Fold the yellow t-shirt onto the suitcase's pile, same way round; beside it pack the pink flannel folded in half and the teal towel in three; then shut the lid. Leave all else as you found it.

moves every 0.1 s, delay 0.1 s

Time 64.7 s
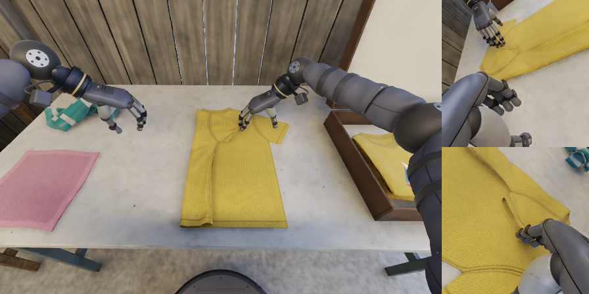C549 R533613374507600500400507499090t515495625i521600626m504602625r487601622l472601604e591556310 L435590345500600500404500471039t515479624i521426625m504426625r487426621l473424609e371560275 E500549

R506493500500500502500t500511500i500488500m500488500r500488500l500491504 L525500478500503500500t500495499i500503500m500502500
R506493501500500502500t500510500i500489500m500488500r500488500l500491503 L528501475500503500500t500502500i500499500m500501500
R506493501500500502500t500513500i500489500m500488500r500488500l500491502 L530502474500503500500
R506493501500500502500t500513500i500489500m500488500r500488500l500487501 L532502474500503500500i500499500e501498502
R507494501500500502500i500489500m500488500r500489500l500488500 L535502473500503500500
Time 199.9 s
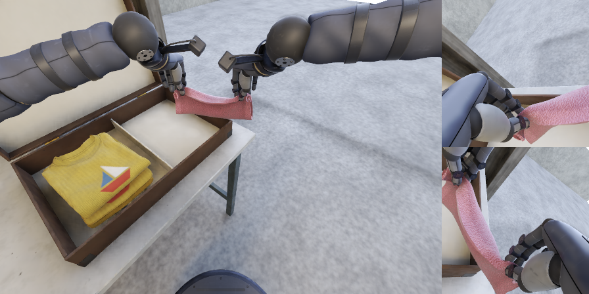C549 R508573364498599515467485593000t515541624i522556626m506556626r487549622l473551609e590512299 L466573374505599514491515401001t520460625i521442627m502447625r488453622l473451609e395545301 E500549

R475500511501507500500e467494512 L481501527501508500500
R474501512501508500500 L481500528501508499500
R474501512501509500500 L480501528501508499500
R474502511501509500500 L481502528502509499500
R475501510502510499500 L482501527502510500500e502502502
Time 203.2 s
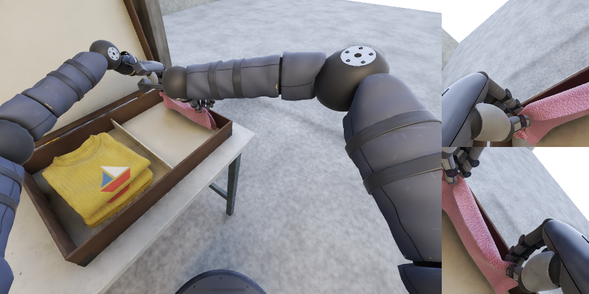C549 R480596376509598519515479597000t514541623i522555626m506556627r487549622l473551609e548538317 L445596404515598515445521419000t523459625i521442627m502448625r488453622l473451609e398562303 E500549

R497508496e498513502 L497508496499500500500
R495507494499500500500e499511501 L495507494498500501500
R493505491499500501500e499511501 L494506492
R492504490498500501500e498513501 L492504490498500502500
R490504489498500502500e498516501 L490504488498500502500
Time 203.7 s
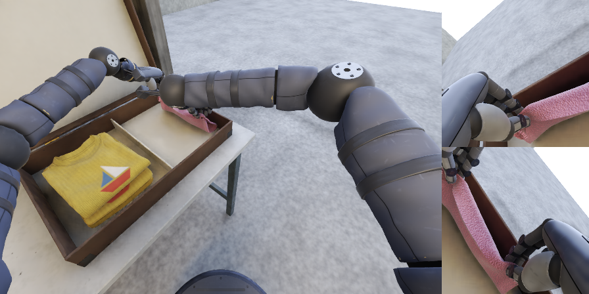C549 R478599373508598517516482597000t514541623i522555626m506556627r487549622l473551609e547545317 L443600401514598514445519419000t523459625i521442627m502448625r488453622l473451609e395563301 E500549

R490505488497500502500e496518501 L490504488497501502500
R491505488497500502500e496519501 L490505488
R490506487497500502500e495517500 L490506487497500502500
R489507486497500502500e495514499 L489507486497500502500
R490507487497500502500 L490506488497500502500
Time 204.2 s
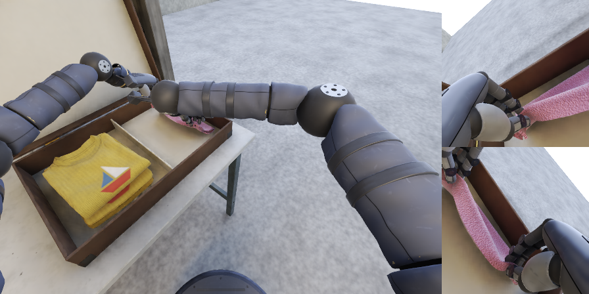C549 R472602366504599512516487598000t514541624i522555626m506556627r487549622l473551609e545554317 L437602394510599509444513418000t523459625i521442627m502448625r488453622l473451609e389563296 E500549

R491507489498500502500 L491507489497500502500
R494509492497500502500 L494509492496500502500
R497509496497500502500 L496509496497500502500
R499510499 L499510499498500501500
R501511500499500501500 L500512500498500501500
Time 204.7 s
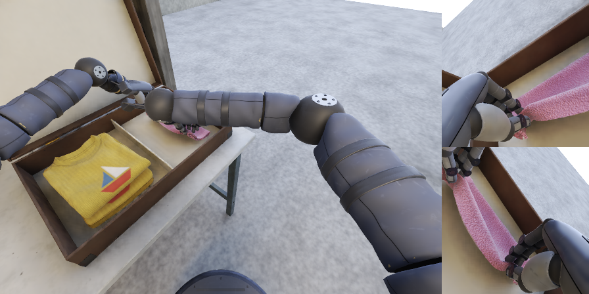C549 R468607361501600507516493598000t514541624i522555626m506556627r487549622l473551609e544558317 L433607389507600504444507418000t523460625i521442627m502448624r488453622l473451609e388565295 E500549

R501512501498500501500 L501512501498500501500
R502512502 L502511502
R502512502499500501500 L502511503499500501500
R502510503499500501500 L502511503
R502507502 L502507502
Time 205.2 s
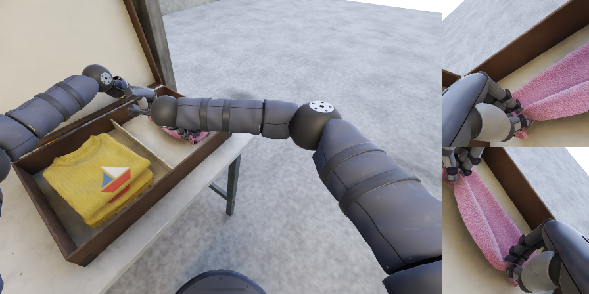C549 R469614362499600505516495599000t514541624i522555626m506556627r487549622l473551609e545562317 L434614390505600501443504418000t523460625i521442627m502449624r488453622l473451609e390567296 E500549

hold
L500502500
hold
hold
R500500499t506531483i498482491m499489494r500502500l499502500 L499500499t498464480i499525489m502506496r499497500l499497500
R498498497t503510495i499497497m498500497r500511500l497510501 L498498497t495487493i500508496m502495499r499489500l497490501
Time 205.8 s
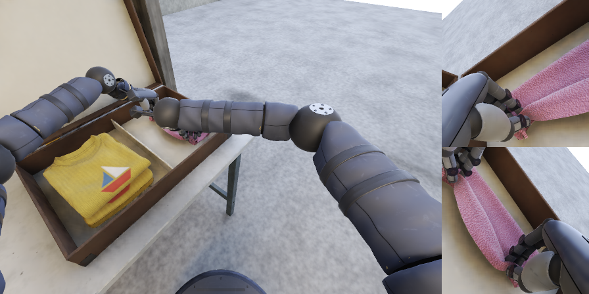C549 R469614362499600505516495599000t514541624i523555626m506556627r487550622l473551609e545562317 L434614390505600501443504418000t522460625i520442627m503449624r488453622l473450609e390567297 E500549

R497497496t501488500i499511499m498510498r500516501l499519501 L497498496t493510498i501493498m501487500r499481500l499481501
R496498496t501482501i498514500m499512499r500517500l500516500 L496498496499500501500t492517499i501487499m501485501r499479501l501485500
R496498495t502480502i498514501m500511500r501513499 L496498496t492518500i501489498m500485501r501488500l502489499
R496499495499500501500t500488501i499508500m500506500r501506499l501505499 L496498496t496513500i500493499m500492501r501494499l501494499
R496499495t500497500i499502500m500501500 L496499495t499503500i500499499m500497500
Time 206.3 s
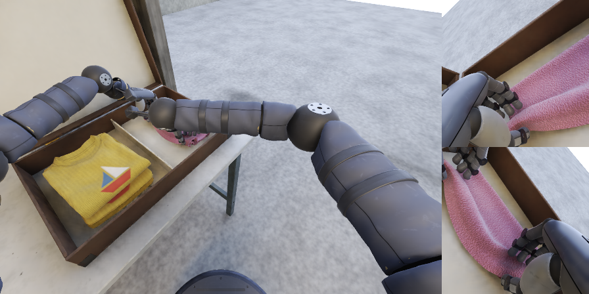C549 R467613360498600504517496599033t515522624i521571625m504570625r488570622l472570610e543562317 L432613388504600500443503418034t514478624i521429625m504429625r487431622l472430609e388566295 E500549

R496500495i500499500 L496500495499500500500i500501500m500501500
R496500495t500502500e497498500 L496500495t501498501
R496500495499500500500i500499500e497497500 L496500494499500501500i500501501e495495497
R495499494e497498500 L495500494e495495496
R495499494499500501500 L495499494
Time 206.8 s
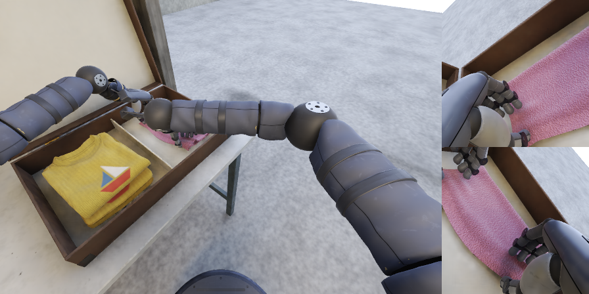C549 R465613357498600503517498599030t515524624i521570625m504569625r488570622l472572609e542561317 L430613385503600499443501418031t515476625i521430626m504430625r487430621l472429609e385565292 E500549

R495500494 L495500494499500500500
R495500494 L495500494
R496493496 L497494495
R498483499 L499486498
R499475500 L500479500
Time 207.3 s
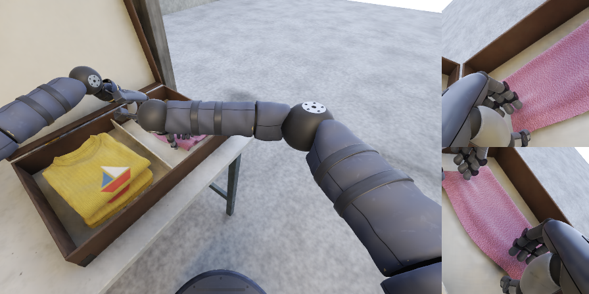C549 R463609355497600502517498599030t515524624i521570625m504569625r488570622l472572609e540560316 L428610382503600498443500418031t515476625i521431626m504431625r487430621l472429609e383564290 E500549

R500473500 L501476499
R501472500499498500500 L502475498500499501500
R503472500499494500500e508482502 L502474498500497501500e500495501
R508472501500492499500e515480502 L503473496500495501500e497488498
R514472500500491499500e520478502 L504473493500494501500e495483496
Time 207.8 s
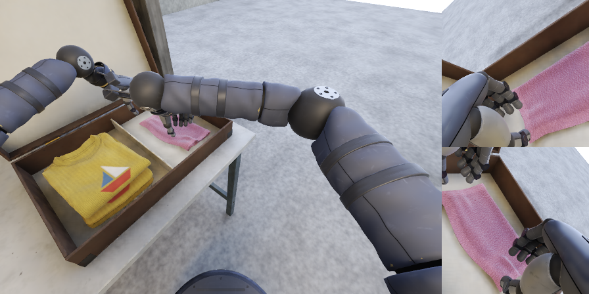C549 R464594355498600502509499600030t515524624i521570625m504569625r488570622l472572609e544551317 L429596381502600499447500415031t515476625i521431626m504431625r487430621l472429609e382559290 E500549

R519472499499491499500e526481502 L505472489500493500500e493484495
R524473499499491499500e529486501 L506473486500492500500
R528476499500491499500e533490500 L506475485500492501500
R531478500500491500500e538490498 L508477483500493501500
R533481499499491500500 L508478482500494501500
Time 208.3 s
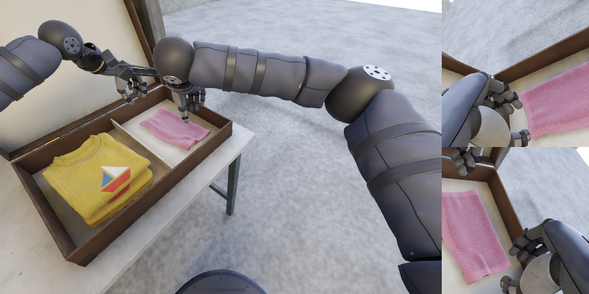C549 R478580354499600501492499600030t515524624i521570625m504569625r488570622l472572609e560543317 L432582374501600499459500409031t515476625i521431626m504431625r487430621l472429609e379551287 E500549

R534484499499492499500 L507480481501494501500
R532486499499493499500 L507483482500495501500
R530489499499494499500 L506485484500495500500
R520493499 L505491490500497500500
R508497500500499500500 L502496496
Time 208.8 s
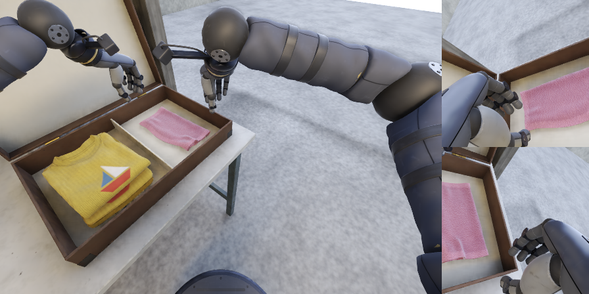C549 R493573354500600500481500598030t515524624i521570625m504569625r488570622l472572609e576542315 L435573365500600501468501405031t515476625i521431626m504431625r487430621l472429609e377548284 E500549

hold
hold
hold
hold
R492506504500503500500
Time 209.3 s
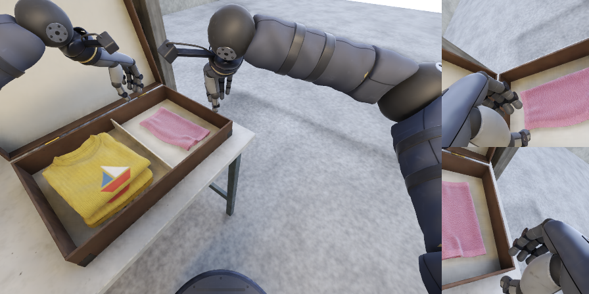C549 R493573354500600500481500598030t515524624i521570625m504569625r488570622l472572609e577542315 L435573365500600500468500405031t515476625i521431626m504431625r487430621l472429609e377548284 E500549

R483512508500505500500
R478516510500507500500
R478518511500508500500
R478521511500509500500
R479524511501510500500e472505503
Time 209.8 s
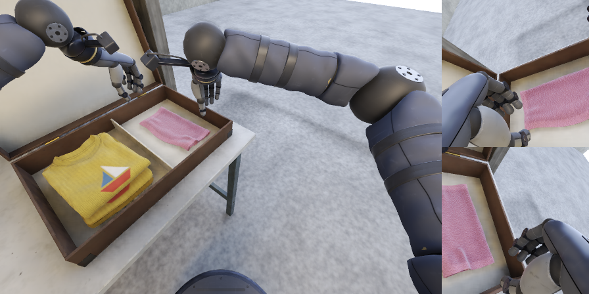C549 R482583360500600499495501600030t515524624i521570625m504569625r488570622l472572609e563545318 L435573365500600500468500405031t515476625i521431626m504431625r487430621l472429609e377548284 E500549

R481526509501510500500e474506502
R483527508500511500500e475512501 L500500500
R487528506500511500500 Le500498500
R492529504500510500500
R496529502501508500500
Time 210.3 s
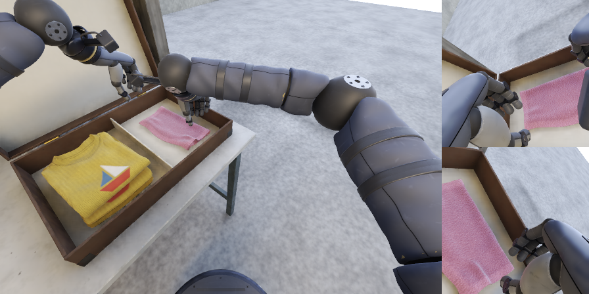C549 R475597363500600499513501599030t515524624i521570625m504569625r488570622l472572609e551551318 L436573365500600500468500405031t515476625i521431626m504431625r487430621l472429609e377548284 E500549

R499531500501505500500
R500529500500503500500
R500527499
R497520495
R494513491
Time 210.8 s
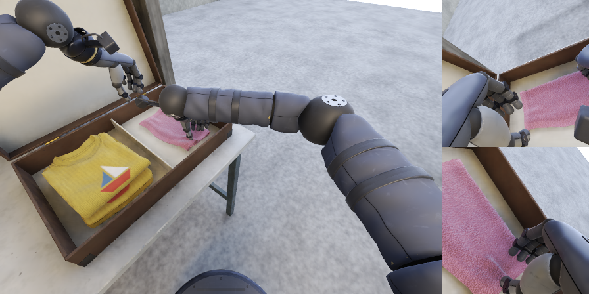C549 R474612362500600500519500598030t515524624i521570625m504569625r488570622l472572609e548559317 L435573365500600500468500405031t515476625i521431626m504431625r487430621l472429609e377548284 E500549

R492506490
R492502490
R492500490
R493500490
R493500491
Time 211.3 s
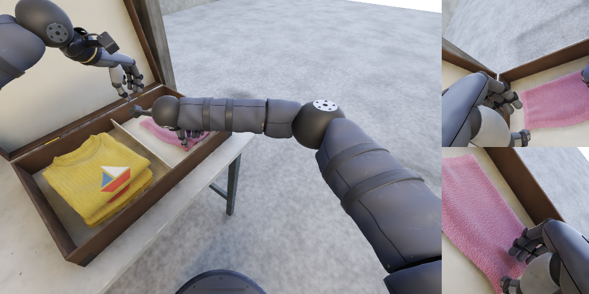C549 R470613357500600500519500598030t515524624i521570625m504569625r488570622l472572609e545561317 L435573365500600500468500405031t515476625i521431626m504431625r487430621l472429609e377548284 E500549

R493500491
R492500491
R492500491
R493500491
R493500491
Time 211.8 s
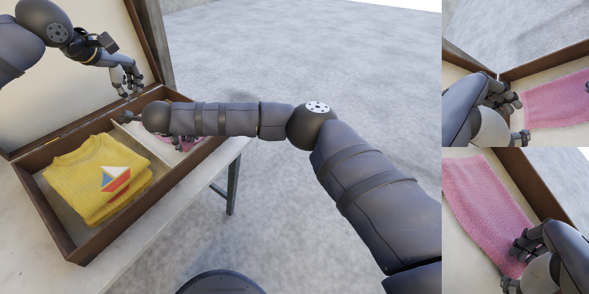C549 R466614352500600500519500598030t515524624i521570625m504569625r488570622l472572609e542561317 L435573365500600500468500405031t515476625i521431626m504431625r487430621l472429609e377548284 E500549

R493500491e495498499
R493498491e495497499
R496487495e497493500
R499476498e501487501
R501470500500499500500e502484501
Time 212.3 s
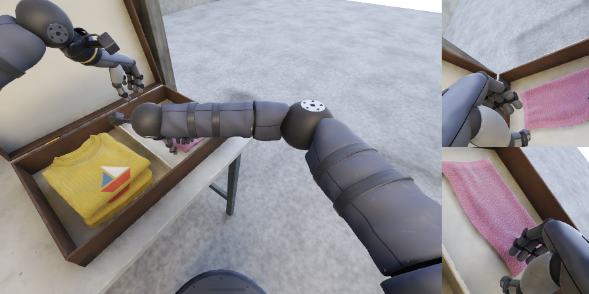C549 R463608349500600500519500598030t515524624i521570625m504569625r488570622l472572609e540558316 L435574365500600500468500405031t515476625i521431626m504431625r487430621l472429609e377548284 E500549

R502469502e503483501 Le501499501
R504472502500497500500e507483502
R508473501500494500500e513478502
R514471501500492500500e520473502
R521472499500492500500e529476501
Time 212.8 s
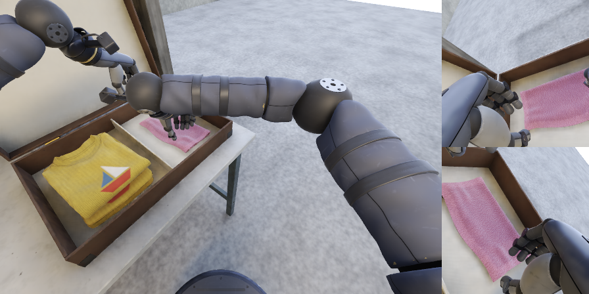C549 R468591349500600500509500600030t515524624i521570625m504569625r488570622l472572609e546547317 L435573365500600500468500405031t515476625i521431626m504431625r487430621l472429609e377548284 E500549

R528472499500492500500
R534474498499492500500
R540477498499492500500
R545480497500492500500
R549483496500492500500
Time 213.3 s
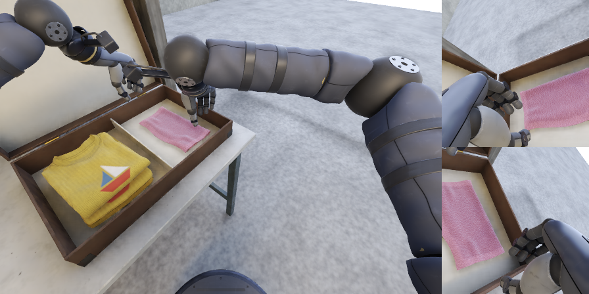C549 R486579348500600500495500600030t515524624i521570625m504569625r488570622l472572609e568540316 L435573365500600500468500405031t515476625i521431626m504431625r487430621l472429609e377548284 E500549

R551485496500492500500e553497486
R550489496499493500500e553497482
R549493496499494500500e548507481
R546496497500495499500
R541498497500496499500
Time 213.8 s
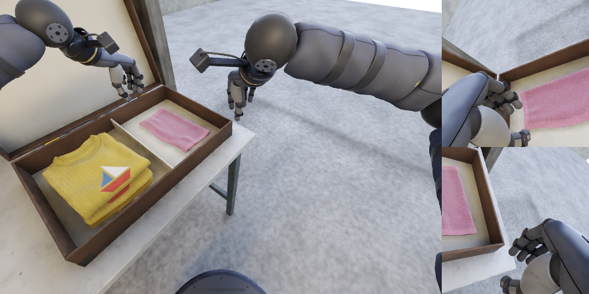C549 R513574346500600500483500598030t515524624i521570625m504569625r488570622l472572609e596542307 L435573365500600500468500405031t515476625i521431626m504431625r487430621l472429609e377548284 E500549

R524499498499497500500
R508500499
hold
hold
hold
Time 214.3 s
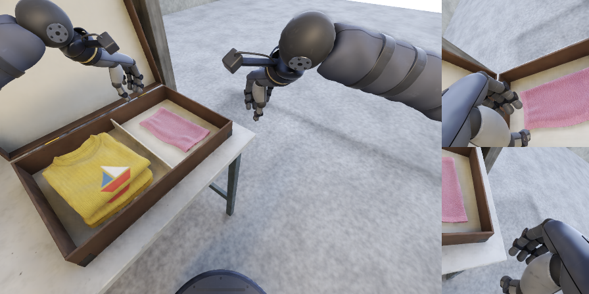C549 R520574346500600500480500598030t515524624i521570625m504569625r488570622l472572609e602544303 L435573365500600500468500405031t515476625i521431626m504431625r487430621l472429609e377548284 E500549

hold
B500500497
B500500489
B500500476
L502500500 B500500464
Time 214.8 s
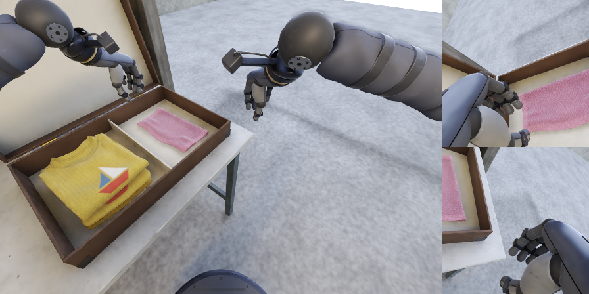C549 R520573346500600500480500598030t515524624i521570625m504569625r488570622l472572609e602544304 L436573365500600500468500405031t515476625i521431626m504431625r487430621l472429609e377548284 E500549

R502500500 B500500453
R502500500 L502500500 B500500444
L501500500 B500500436
R501500500 B500500430
L501499500 B500500426
